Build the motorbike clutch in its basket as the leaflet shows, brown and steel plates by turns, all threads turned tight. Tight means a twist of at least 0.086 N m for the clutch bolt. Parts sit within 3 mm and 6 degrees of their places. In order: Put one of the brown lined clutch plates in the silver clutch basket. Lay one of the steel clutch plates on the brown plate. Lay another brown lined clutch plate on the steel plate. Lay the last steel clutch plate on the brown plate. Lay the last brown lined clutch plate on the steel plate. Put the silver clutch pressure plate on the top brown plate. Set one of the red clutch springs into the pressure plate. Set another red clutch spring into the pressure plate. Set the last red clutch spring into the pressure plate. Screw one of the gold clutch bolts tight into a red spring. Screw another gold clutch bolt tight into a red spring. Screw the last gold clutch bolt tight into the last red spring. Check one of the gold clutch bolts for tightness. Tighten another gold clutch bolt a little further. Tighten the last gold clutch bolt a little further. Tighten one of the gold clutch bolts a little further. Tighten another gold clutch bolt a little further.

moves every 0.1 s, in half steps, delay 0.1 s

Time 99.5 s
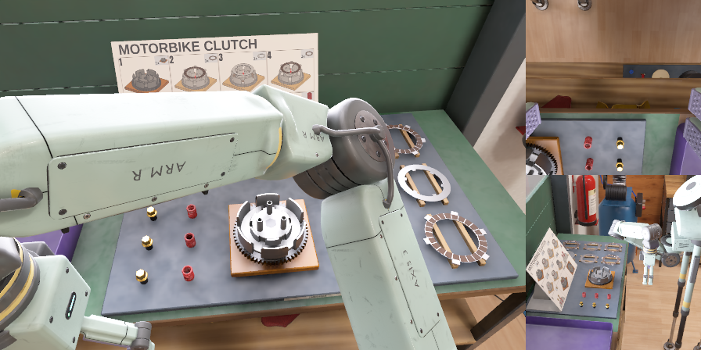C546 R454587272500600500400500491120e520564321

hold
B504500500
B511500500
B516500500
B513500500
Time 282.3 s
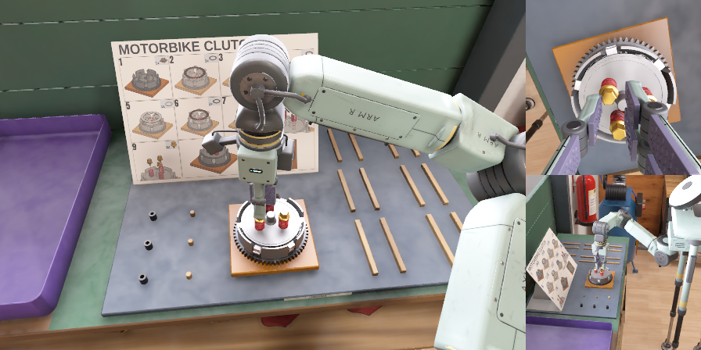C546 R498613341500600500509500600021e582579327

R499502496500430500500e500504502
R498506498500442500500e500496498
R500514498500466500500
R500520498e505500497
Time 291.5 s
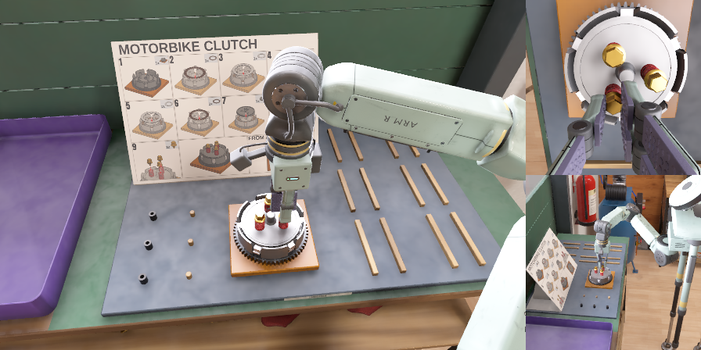C546 R508616342500600500501500600014e593572316

Re500500500
hold
hold
R500500500500530500500e499504504
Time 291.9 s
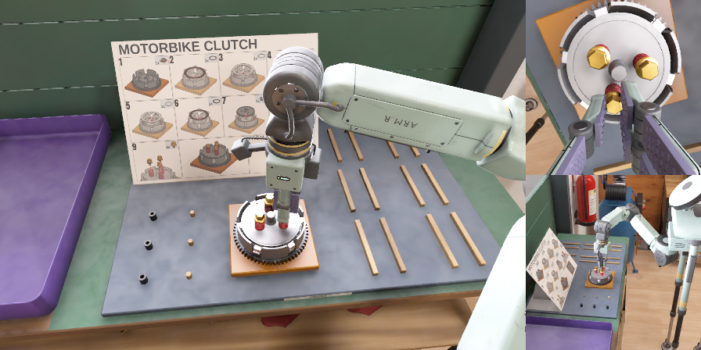C546 R508616341500600500522500597013e593572316

R500500500500562500500e500504502
R500500500500580500500e500500500
R500500500500584500500e500500500
R500500502500584500500
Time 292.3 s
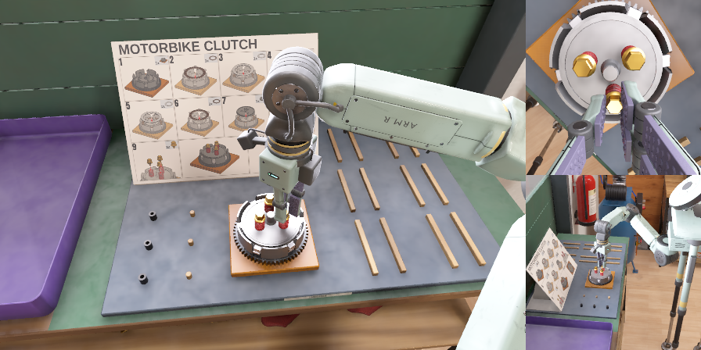C546 R508616341500600500560500580013e593572316

R502500500500580500500e500500500
R502500500500554500500e499510506
hold
hold
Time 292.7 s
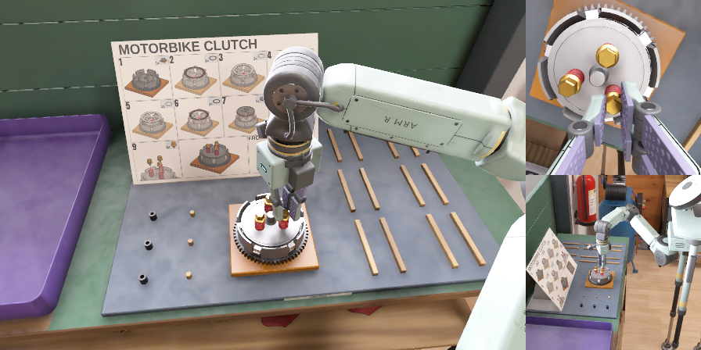C546 R508616342500600500589500546013e593573316

R500500498500502500500
hold
hold
R500500498500500500510
R500500498500500500508
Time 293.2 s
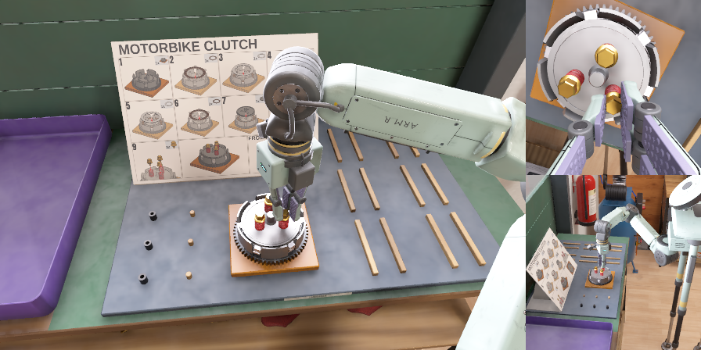C546 R508616342499600500589500545013e593573317

hold
hold
R500498502
R500488502500490500500
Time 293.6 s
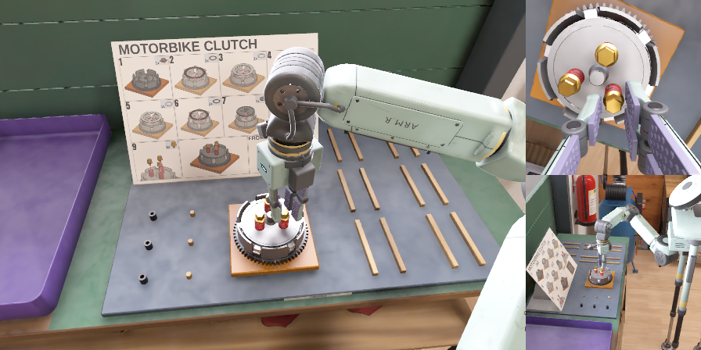C546 R508616341499600500589500545021e593573316

R500480500500474500500
R498482502500444498500
R495488505500416500500
R494494509500400500500
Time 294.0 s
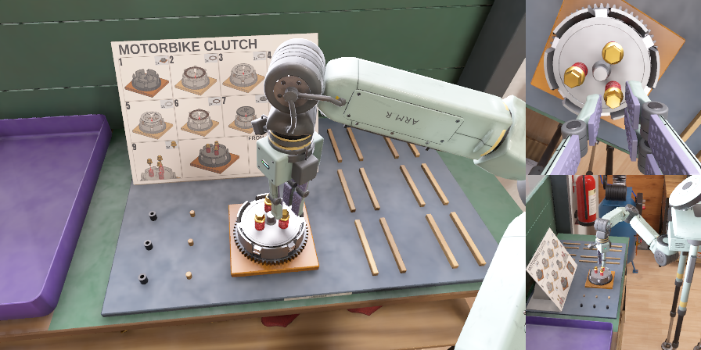C546 R508613342500600500579500562021e592574318

R494498511500396500500e488520518
R492500511500394498500e489496506
R492500511500394498500e489496506
R491500512500392500500e488500508
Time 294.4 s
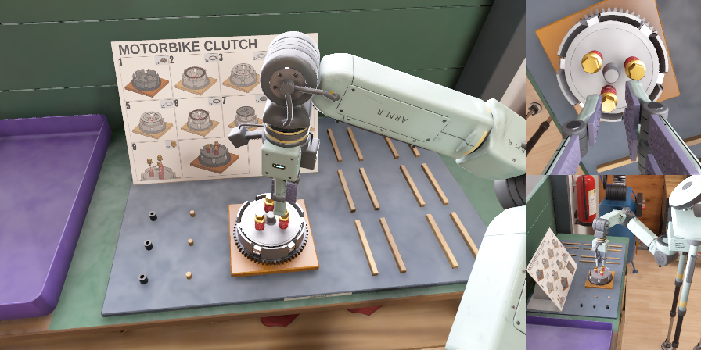C546 R506612344500600500519500598021e590579322

R491500514500392500500e490506510
R491500512500392500500e491494502
R491500512500392500500e490504508
R493500513500396500500e491496504
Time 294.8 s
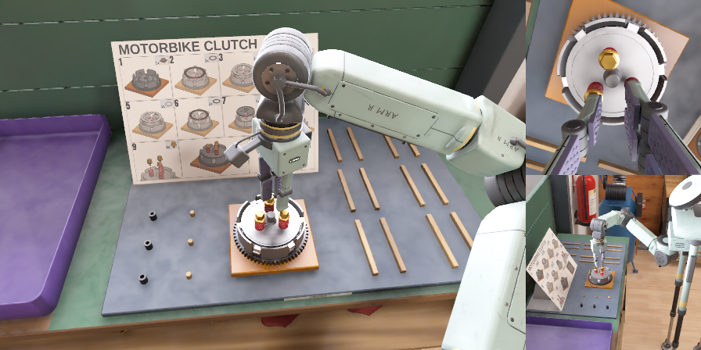C546 R504612346500600500445500584021e587579324

R491500512500396500500e490506510
R492500511500398500500e491498504
R492500511500404500500e491502506
R494502509500414500500e496496501
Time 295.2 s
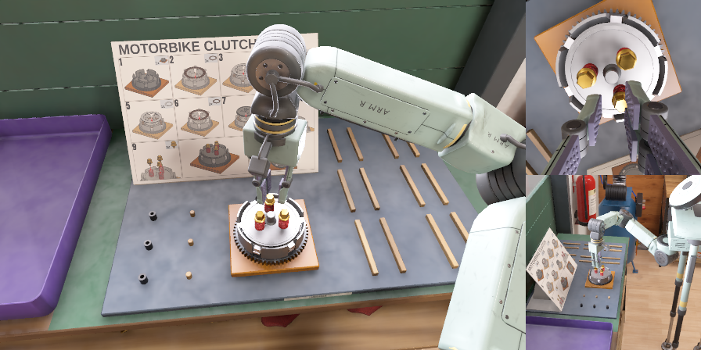C546 R503612349500600500403500525021e585579325

R494504507500422500500e498496500
R497504504500430500500e497504504
R497506504500442500500
R498514502500464500500e501512504
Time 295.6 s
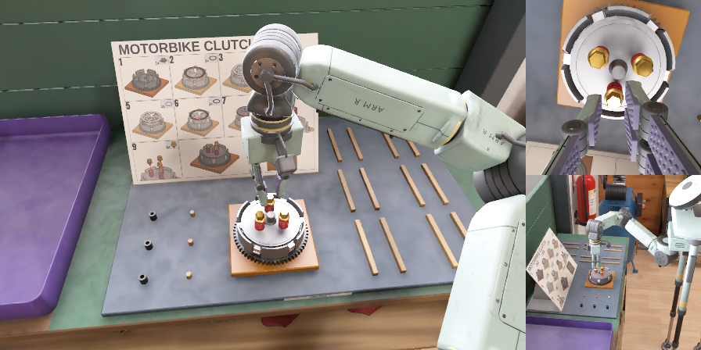C546 R502613350500600500405500469021e584579326

R500520500e507500495
R502514500e507494493
R500506500
hold
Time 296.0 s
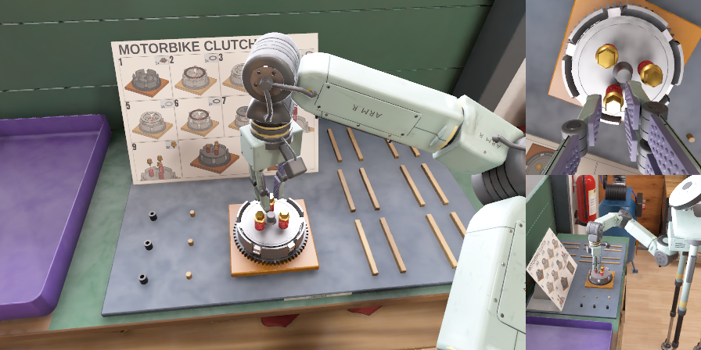C546 R502616350500600500411500454021e585580326

R500500500
R500498500500500500479
hold
R500500500
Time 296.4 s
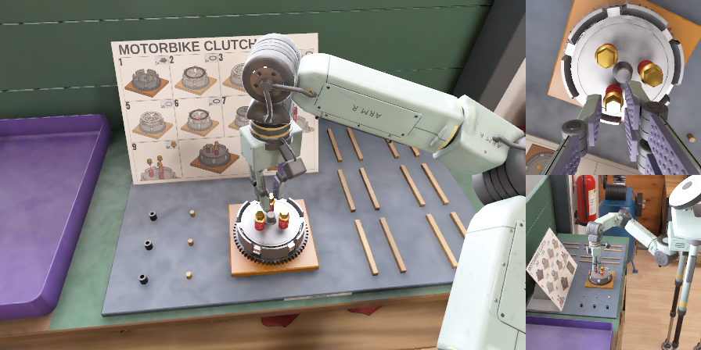C546 R502616350500600500411500454021e585580326

hold
hold
hold
hold
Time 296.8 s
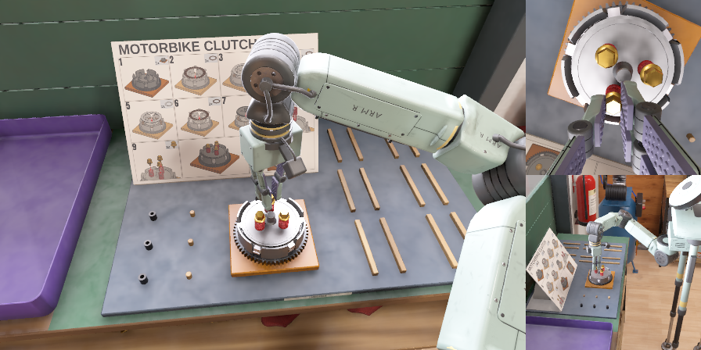C546 R502616350501600500411500454013e585580326

R500500500500504500500
R500500500500514500500
R500500500500538500500
R500500500500564500500
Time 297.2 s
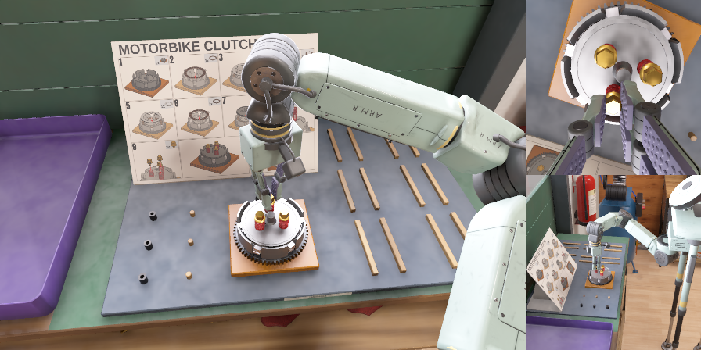C546 R502616350500600500409500458013e585580326

R500500500500588500500
R500500500500604500500
R500500500502616500500e503474484
R500500500502616500500e502488492
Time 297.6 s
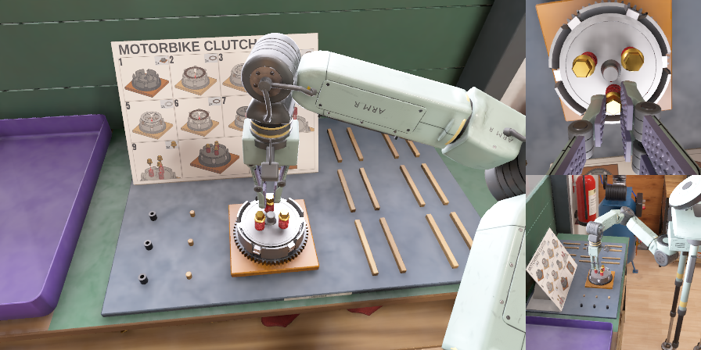C546 R502616350500600499401500514013e585573322

R500500500500618500500e500498498
R500500500500620500500e500502500
R500500500500618500500e500498498
R502500500500620500500e502504502
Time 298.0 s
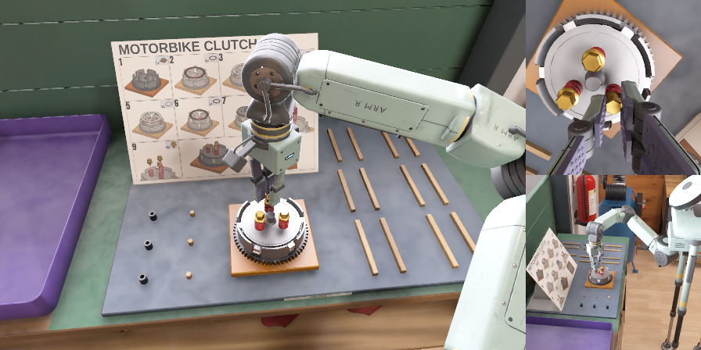C546 R501616350500600500442500582013e585572321

R502500500500622500500e502500500
R502500500500618500500e502502500
R500500500500620500500e500502500
R500500502500612500500e500500500
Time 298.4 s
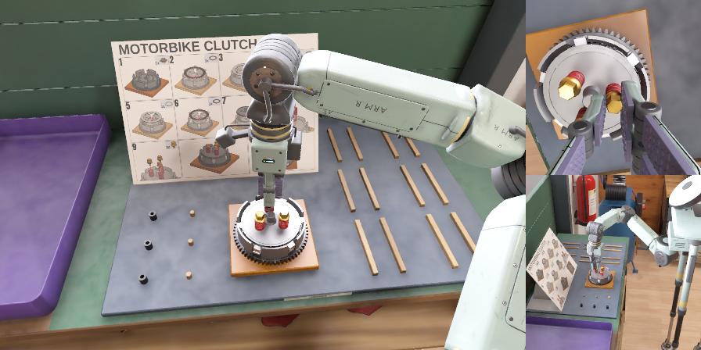C546 R502616350500600500521500598014e586572322

R500500502500574500500
hold
R500500500500506500500
hold
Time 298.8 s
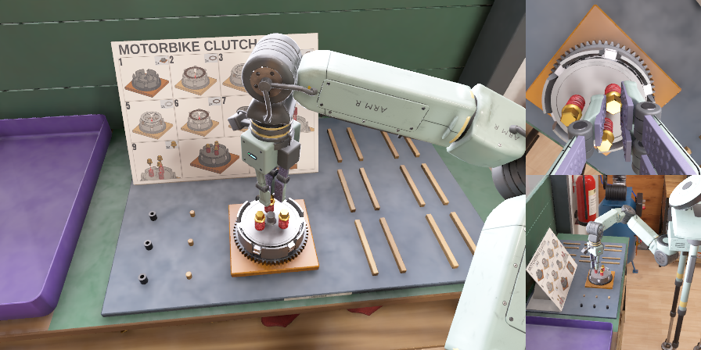C546 R501616350500600500568500574013e586572321

hold
R500500500500530500500e501496496
R500500500500560500500e500504502
R500500498500580500500e500500500
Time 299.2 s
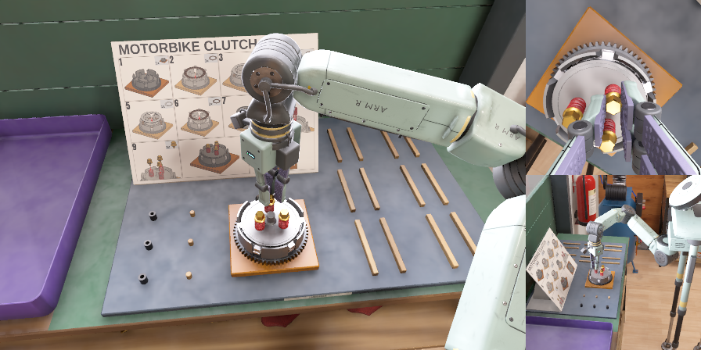C546 R501616351500600500577500564014e585572321

R500500500500584500500e501508504
R502500500500584500500e500500500
R502500500500582500500e500500500
R502500500500554500500
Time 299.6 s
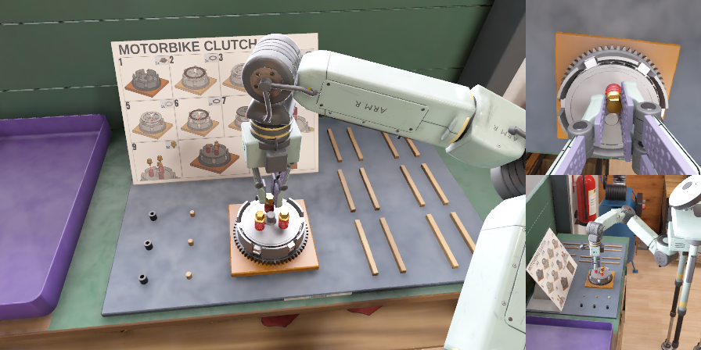C546 R501616350500600500599500512013e585572322

hold
hold
hold
R502500500500500498510
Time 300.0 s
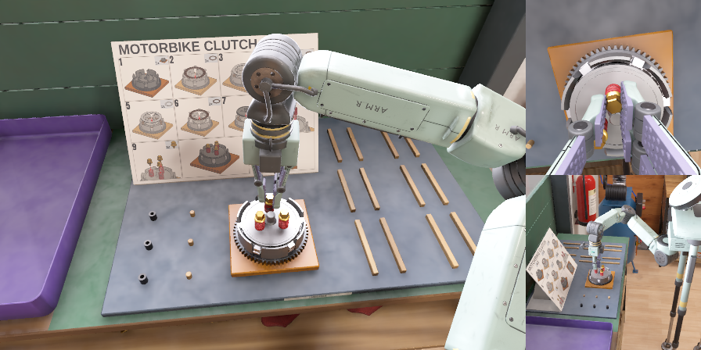C546 R501616350499600500600501495013e586572321

R502500500500500498508
hold
hold
R498496500500496500500
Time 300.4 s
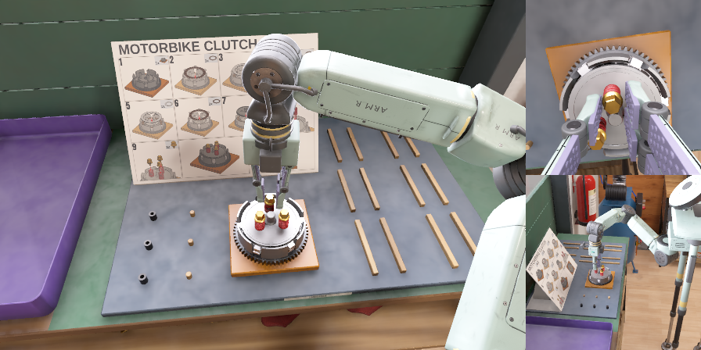C546 R502616350500600500600500495021e586572321

R500484500500486500500
R498480498500464500500
R497484493500434500500
R496492491500412500500
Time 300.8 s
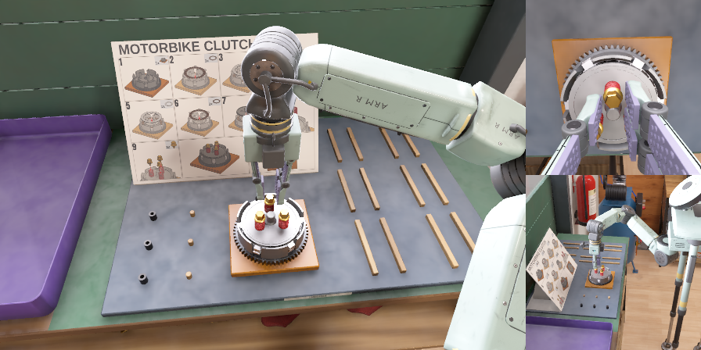C546 R501613350500600500599500512021e585572322

R496496489500404500500e493542525
R495498487498400500500e492530519
R493500486498398500500e494512509
R491500484500400500500e494510507
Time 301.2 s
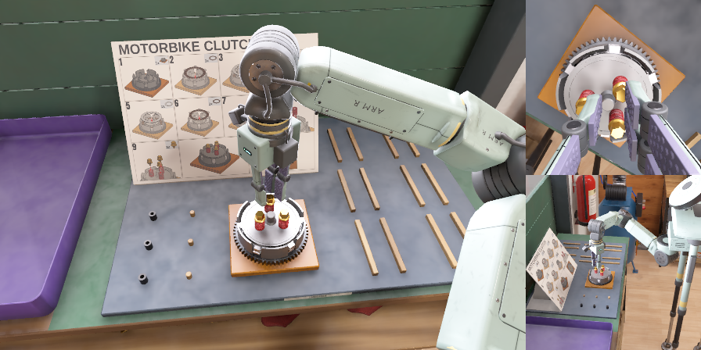C546 R500612348500600500569500573021e584579326

R491498484500400500500e496498501
R493500484500400500500e495502503
R493500484500400500500e498492498
R493500484500402500500e497504504
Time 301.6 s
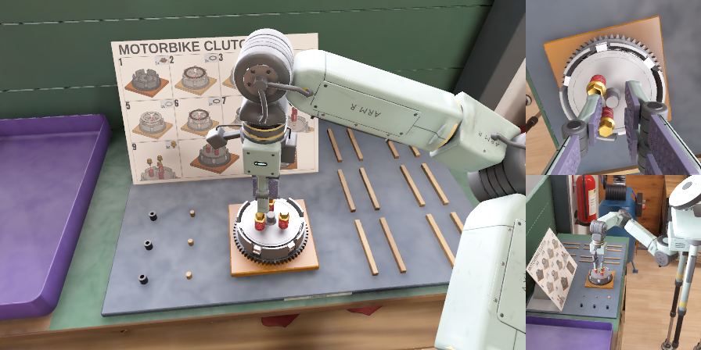C546 R499612344500600500505500600021e583579326

R495500487500406500500e498494498
R495502487500408500500e498502502
R496504489500418500500e497508505
R496504491500428500500e498500502
